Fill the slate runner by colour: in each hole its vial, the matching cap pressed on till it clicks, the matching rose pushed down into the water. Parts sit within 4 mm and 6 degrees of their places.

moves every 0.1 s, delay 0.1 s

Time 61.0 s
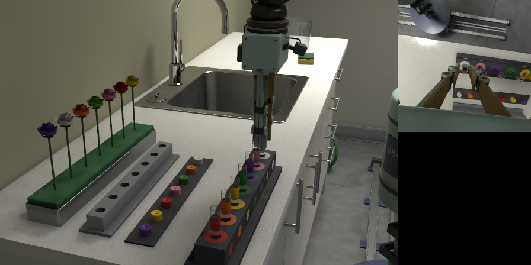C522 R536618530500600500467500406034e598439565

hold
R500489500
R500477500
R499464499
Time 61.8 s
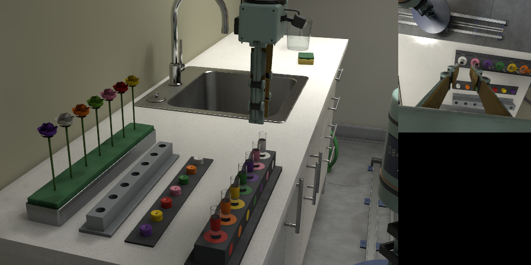C522 R532602527499600500467499406038e606434569

R458519470
R456523468
R455524468499499501500
R455524468
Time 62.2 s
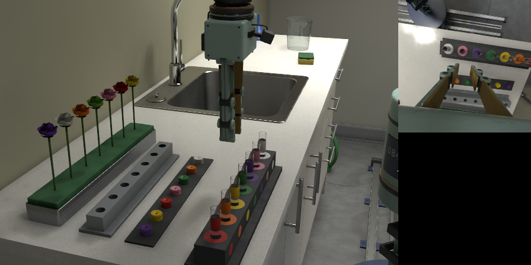C522 R515609515502600501467501406039e592444560

R455523468
R456523468
R457524469499499502500
R459525470
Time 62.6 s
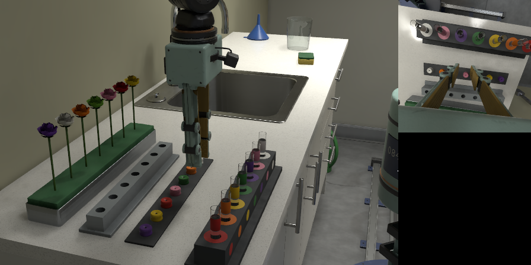C522 R497618502502600501468502405039e576458550

R464524474
R474520481
R484515489
R493510494498500503500
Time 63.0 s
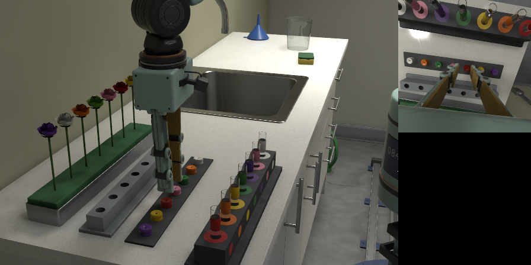C522 R484627493502600501469502405039e565473542

R497507498
R500504500
R500502500
hold
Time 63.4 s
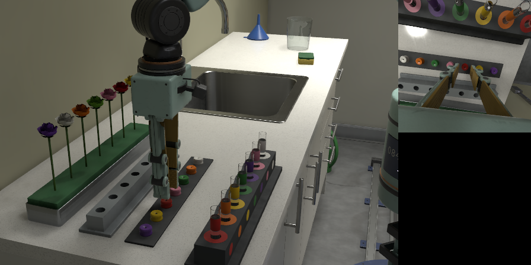C522 R482629492500600500469500405039e564475541

hold
hold
R500508500
R500516500
R500518500
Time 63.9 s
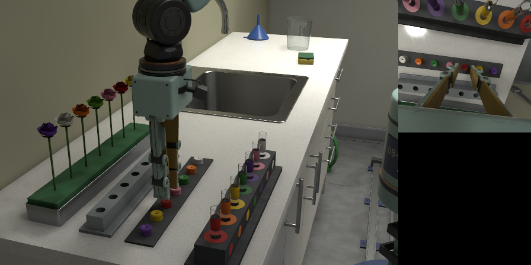C522 R483630492500600500469500405039e564475541

R500513500
R500507500
R499505500
hold
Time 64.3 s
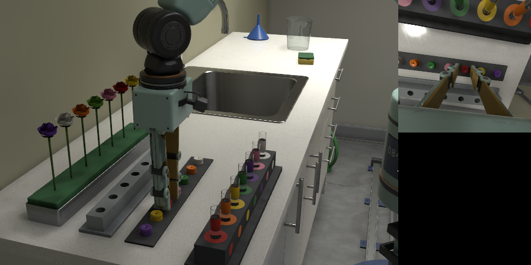C522 R482636492500600500469500405039e562478540

R500500500
R500500500500500500470
hold
R500500500
hold
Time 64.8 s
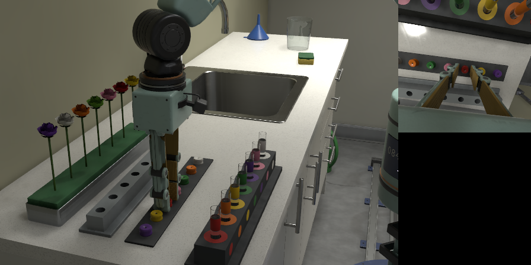C522 R482637492500600500469500405035e561478540

hold
hold
hold
hold
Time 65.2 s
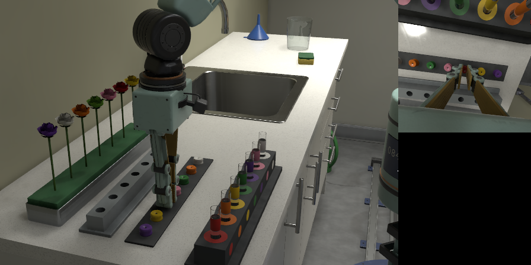C522 R482636492500600500469500405013e561478540

R501490499
R502479496
R509469484500500500490
R515467471
R520468461
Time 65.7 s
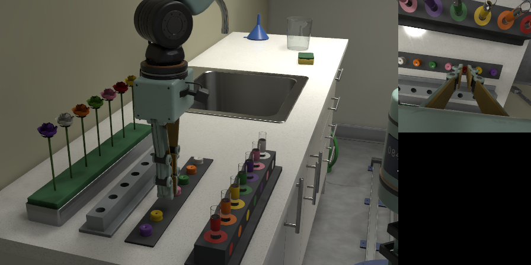C522 R484629490500600499469499405013e565474540

R523471456501500500496
R524475454
R524475454500501499500
R523475455
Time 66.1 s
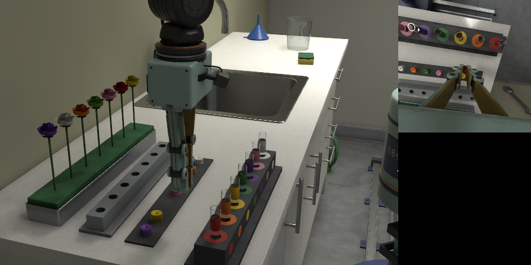C522 R493617472499600501468500405011e574470533

R523477455
R523481456
R520487461499501500504
R514498472
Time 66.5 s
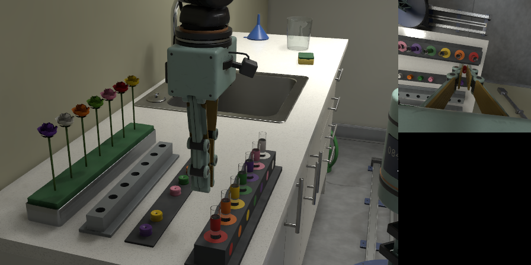C522 R502607454500600501467501405012e581470524

R508506484
R502510494
R501507499499500499500
R500504501
